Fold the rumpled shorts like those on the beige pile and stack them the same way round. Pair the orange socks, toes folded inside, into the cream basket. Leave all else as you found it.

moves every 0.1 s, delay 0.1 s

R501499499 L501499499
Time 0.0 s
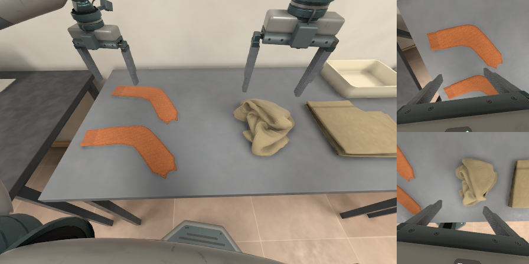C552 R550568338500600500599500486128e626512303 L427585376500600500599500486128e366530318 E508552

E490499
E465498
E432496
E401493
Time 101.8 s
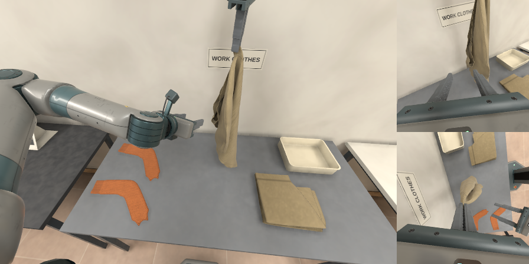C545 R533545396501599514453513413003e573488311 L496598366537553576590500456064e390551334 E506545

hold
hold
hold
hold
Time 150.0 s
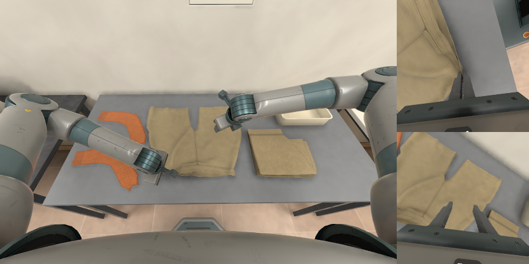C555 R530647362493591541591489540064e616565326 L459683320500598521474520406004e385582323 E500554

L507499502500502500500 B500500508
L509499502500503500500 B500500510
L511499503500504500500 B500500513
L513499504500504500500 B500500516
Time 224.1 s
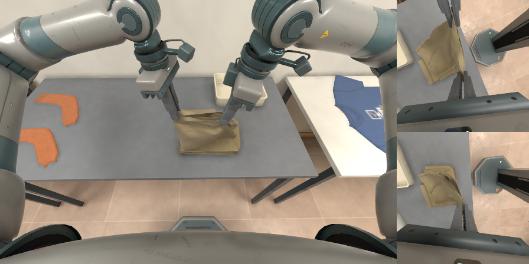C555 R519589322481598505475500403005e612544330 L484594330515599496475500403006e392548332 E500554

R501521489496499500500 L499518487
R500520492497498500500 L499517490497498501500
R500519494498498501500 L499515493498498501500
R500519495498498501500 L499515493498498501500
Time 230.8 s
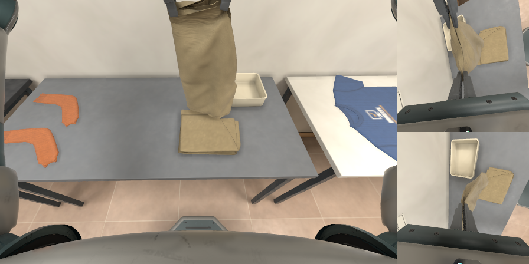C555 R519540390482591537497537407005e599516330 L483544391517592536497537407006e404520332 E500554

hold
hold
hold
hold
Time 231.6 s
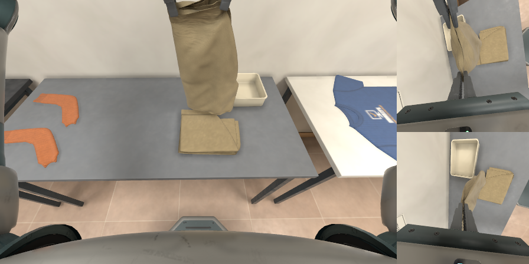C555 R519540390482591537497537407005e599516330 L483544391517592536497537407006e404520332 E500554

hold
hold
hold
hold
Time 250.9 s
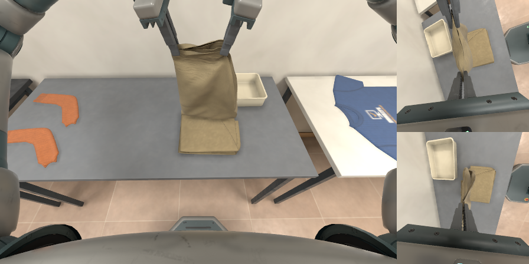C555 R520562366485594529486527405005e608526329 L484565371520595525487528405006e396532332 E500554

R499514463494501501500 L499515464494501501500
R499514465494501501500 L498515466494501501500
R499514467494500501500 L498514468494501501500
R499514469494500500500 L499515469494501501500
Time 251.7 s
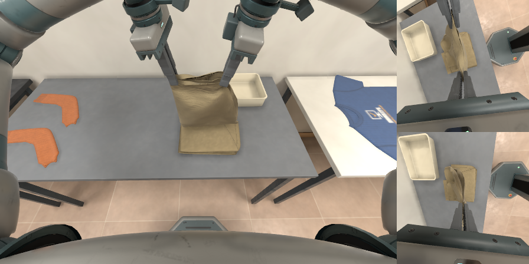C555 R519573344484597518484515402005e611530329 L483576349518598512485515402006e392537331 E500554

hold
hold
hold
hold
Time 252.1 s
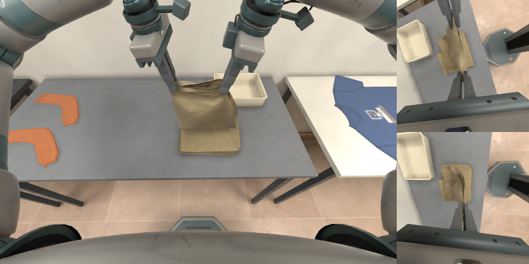C555 R519575340483597516485513402005e611532329 L483578346518598510485513402006e391538331 E500554

hold
hold
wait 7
R499504493498502500500 L499506494498502500500
R499509487497503500500 L499512489497503501500
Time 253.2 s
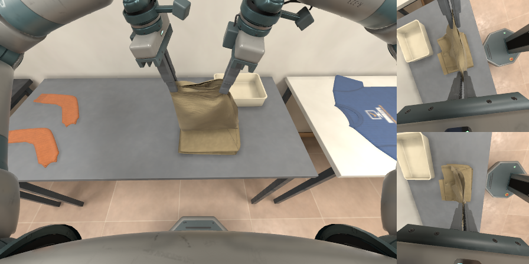C555 R519575340483597515485513402005e611532329 L483578346518598510485513402006e391538331 E500554

R498514482496503501500 L498517486496503501500
R498514481495503501500 L499518485496503501500
R499514480495503501500 L499519484496503501500
R499514480495503501500 L499519484496504501500
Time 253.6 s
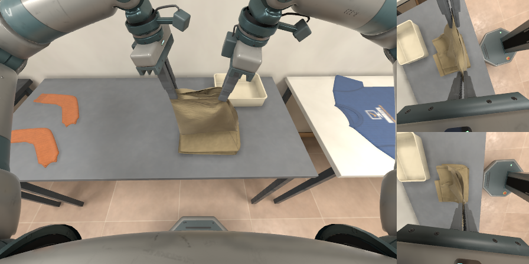C555 R518579335483598512481509402005e611534329 L483583342517598505482509402006e391541331 E500554

R499516481496502501500 L499519484496503501500
R499519483496501500500 L499519484496501501500
R500520484496501500500 L499520484496500501500
R500520484496500501500 L499520484496500501500
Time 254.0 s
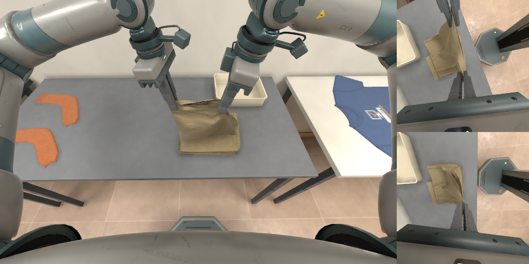C555 R518585330482598508479504402005e612538330 L482590337516599500479504402006e390546331 E500554

R500520484496500501500 L499520485496500501500e498513500
R500520484496500501500e504515499 L500520485496500501500e499511498
R500520487496500501500e503516499 L500518487496500501500
R500520491496499501500e505515498 L499517489496499501500
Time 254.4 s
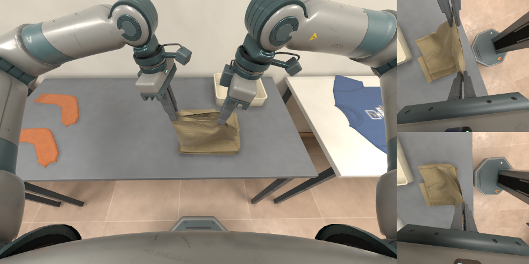C555 R517592324481598503479499402005e612543330 L482597332515599496479499402006e390550331 E500554

R501520494497498501500e503517498 L500516491497498501500
R501520495497497500500 L500515492497497501500
R501519494497497500500 L500515492
R501518495497498500500 L500515492497498500500
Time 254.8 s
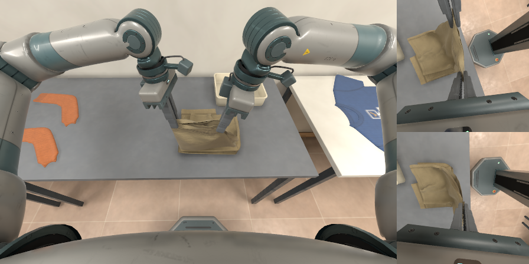C555 R518599322481598499480495402005e613548329 L482603329515599492481495402006e390553331 E500554

R501512496 L499510494
L499504496499499500500
hold
hold
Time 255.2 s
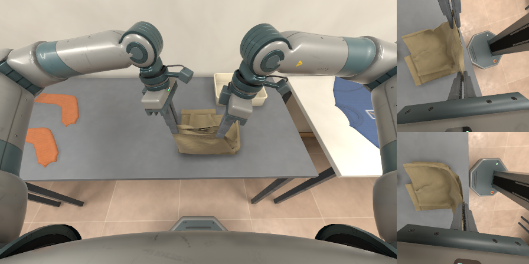C555 R518604321480598496482493402005e614552329 L482607327515598490482492402006e389556330 E500554

L500499499
hold
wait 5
R500502493500499501500 L500500493
R500505489500498501500 L501501489500499501500
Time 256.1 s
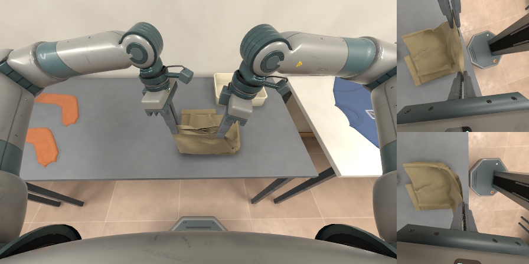C555 R518604321480598496482493402005e614552329 L482607327515598490483493402006e389556331 E500554

R501508498499497501500 L501504496499497501500
R501509512497496500500 L500506508497496501500
R500510523495495500500 L499508518496496501500
R500511528495495501500 L499509522496496500500
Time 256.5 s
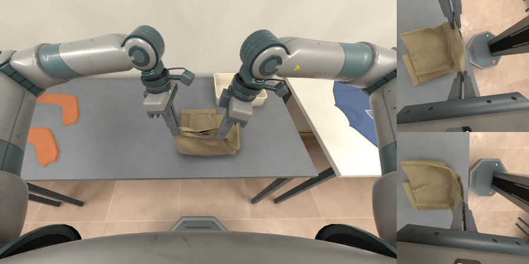C555 R518607322480598494486491401005e615555329 L482609328514598489486491401006e390557331 E500554

R500511528496495501500 L499509523496495500500
R500511527496496501500 L499509522496495500500
R500511527496496500500 L500509522496495501500
R500510526497496500500 L500508521496496501500
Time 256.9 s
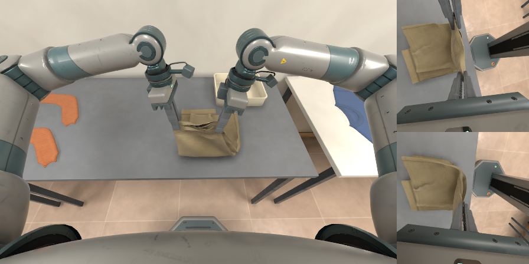C555 R518611332479597487492485402005e615559328 L482612335515598484491485401006e390560331 E500554

R500507518498497500500 L500505515
R499503509 L499502507
hold
L499499498501499500500
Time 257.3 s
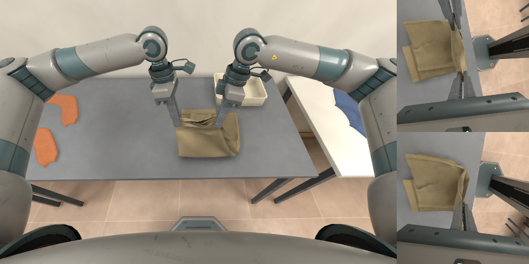C555 R518614338480597483495482402005e613561329 L482614340514597481494482402006e391561331 E500554

hold
L500499499
hold
hold
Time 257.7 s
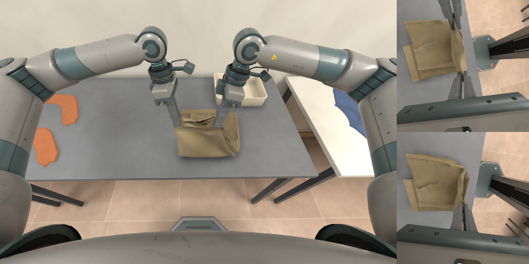C555 R518614338480597484495482402005e613561329 L482614340514597482495483402006e391562331 E500554

hold
hold
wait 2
B506500500
B518500500
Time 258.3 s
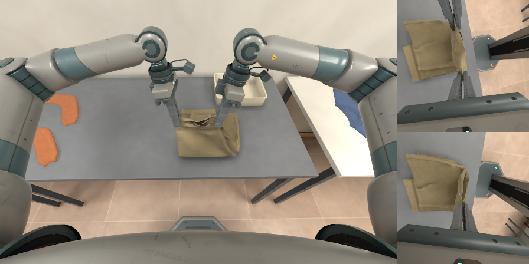C555 R518614338480597484495482402005e613561329 L482614340514597482495483402006e391562331 E500554

B529500499
B536500499
B539500500
B535500500
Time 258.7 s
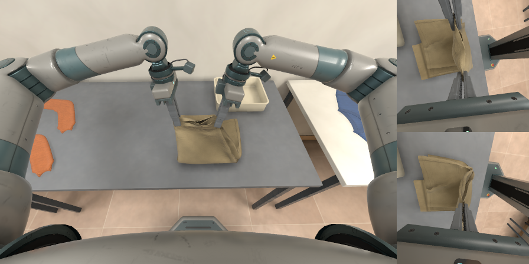C555 R518614339480597484495482402005e613561327 L482615341514597482495483402006e391562329 E500554

B525500500
B512500500
hold
hold
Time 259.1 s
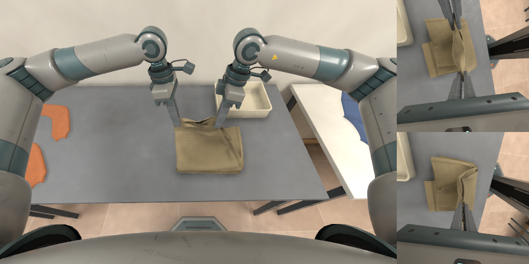C555 R518614337480597483495482402005e613561327 L482614339514597482495482402006e391561329 E500554

hold
hold
hold
hold
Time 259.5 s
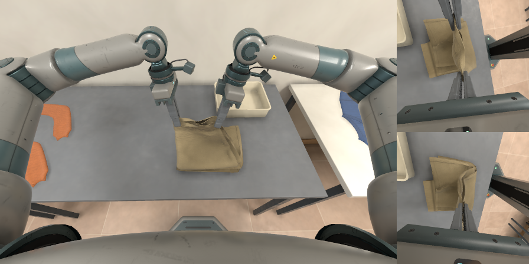C555 R518614338480597484495482402005e613561329 L482614341514597482495483402006e391562331 E500554

hold
hold
hold
hold
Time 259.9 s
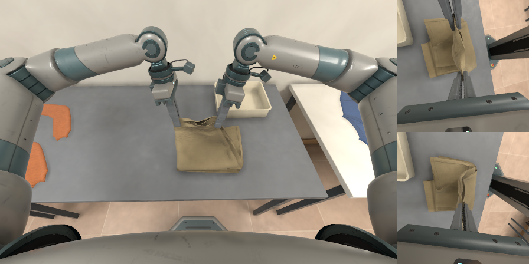C555 R518614338480597484495482402005e613561329 L482614340514597482495483402006e391561331 E500554

hold
R500507504498500500500 L500507503498500500500
R500514508497499500500 L500514506497499500500
R500520511495499500500 L499519509495499500500
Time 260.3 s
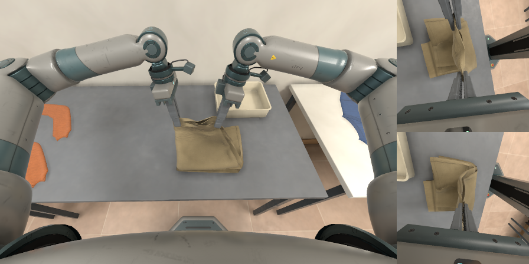C555 R518615339480596483495481402005e613561329 L482615341514597481495482402006e391562331 E500554

R500521512495499500500 L499521511495499500500
R500522512495499500500 L499521511495499500500
R500521512495499500500 L500521511495499500500
R500522512495499500500 L500520510495499500500
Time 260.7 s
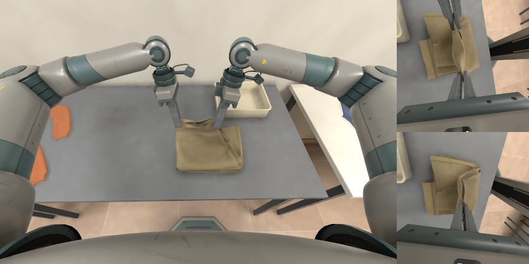C555 R518622343480595476496475403005e611566329 L482623345515596475496475403006e393566331 E500554

R500521512495499500500 L500520511495499500500
R500521513496499500500 L499520511495498500500
R500520513496499500500 L499520512495498500500
R500519514495499500500 L500518513496499500500
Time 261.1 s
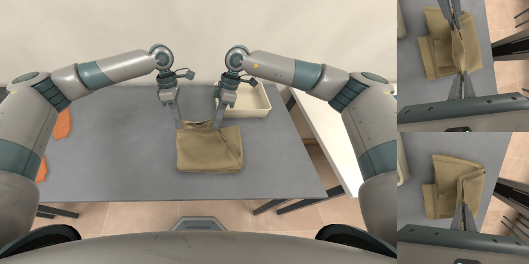C555 R518630348480593470498469405005e608571330 L482630349515594469498469405006e395571331 E500554

R500518515495499500500 L500517514496499500500
R500517517495499500500 L500517515495499500500
R500517517495499500500 L500516516495499500500
R500516518495499500500 L500516516495499500500
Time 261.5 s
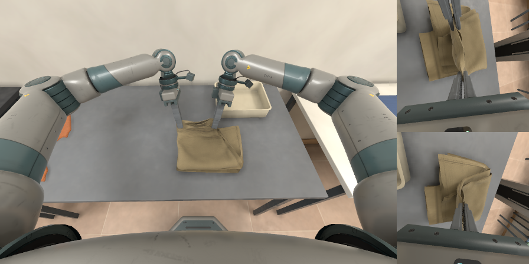C555 R518637354480591464499463407005e603575331 L482637354516592464499463407006e399575332 E500554

R500516517495498500500 L500516516496499500500
R500515517496498500500 L499516516496498500500
R500515517496499500500 L499516516495498500500
R500515518496499500500 L499515516495499501500
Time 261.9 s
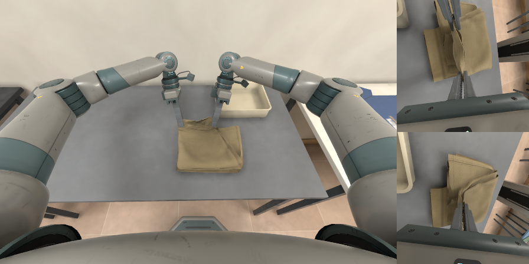C555 R518643360481589458501458409005e597577333 L482643360516589458500458409006e405578333 E500554

R500515517495499500500 L500514515496499500500
R500510511 L500510510497499500500
R500505505
R500500500
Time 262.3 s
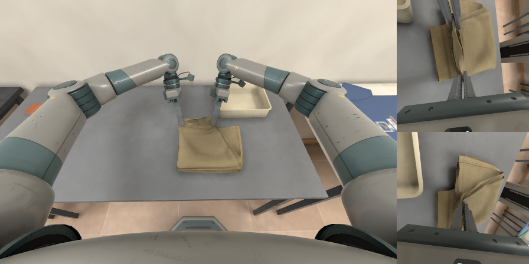C555 R518647366481586453502453412005e589580335 L481647365517587454501453412006e411580335 E500554

L500499499501500501500
hold
hold
hold
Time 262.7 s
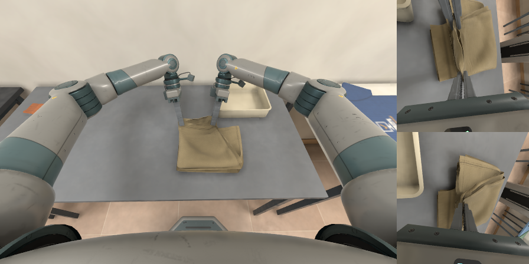C555 R518647366481587454502453412005e589580335 L481648365516587454502453412006e411580335 E500554

R500499499
R500499500
L500498498
hold
hold
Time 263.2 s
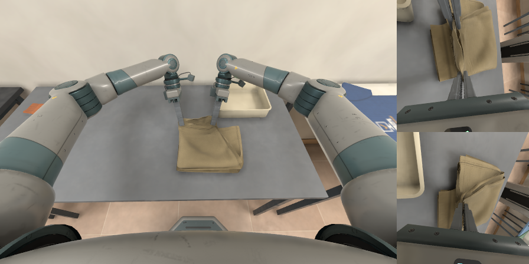C555 R518648366481587454501453412005e588580335 L481648365516587454502453412006e411580335 E500554

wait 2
L500499499
hold
R500500499499500499500 L500500500499500500500
R500503501496500499500 L500502502496500500500
R499505502494500499500 L499504503494501499500
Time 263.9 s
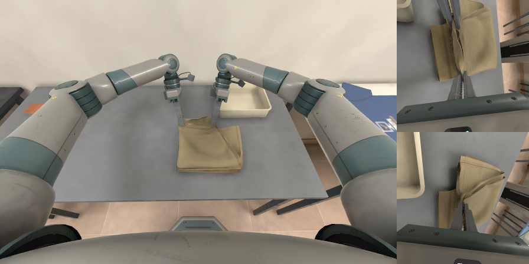C555 R518648366482586453501453412005e588580335 L481648366516587454502453412006e412580335 E500554

R500506503493500500500 L499506505493501499500
R500506503494500500500 L498506505494501500500
R500505502494501499500 L499505504494500500500
R500504501495500499500 L499504502495500500500
